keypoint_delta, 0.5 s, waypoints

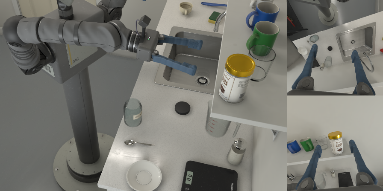R 158 636 745, 96 8 -25, -26 0 -97, 102. L 54 738 1283, 0 100 0, 65 0 76, 124. Camera 1276, 1 73 68, 100 -2 0

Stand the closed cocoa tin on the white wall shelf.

done
